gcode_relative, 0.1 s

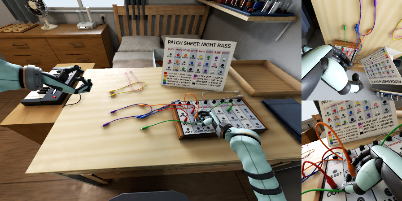R 460 -231 870, 39 78 -49, 88 -47 -5, 11, tips 14 22 90, 14 56 92, 5 36 62. L 500 194 1093, 78 -62 2, 37 50 78, 12, tips 15 -22 90, 14 -57 92, 6 -37 62. Base. Head -3 38. Camera 172 -4 1318, 67 -4 -74, -5 -100 1

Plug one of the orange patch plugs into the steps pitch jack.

T1 G91 G1 X0.0 Y0.0 Z0.0 A0.0 B0.0 C0.0 S11.7
T2 G91 G1 X0.0 Y0.0 Z0.0 A0.0 B0.0 C0.0 S12.1
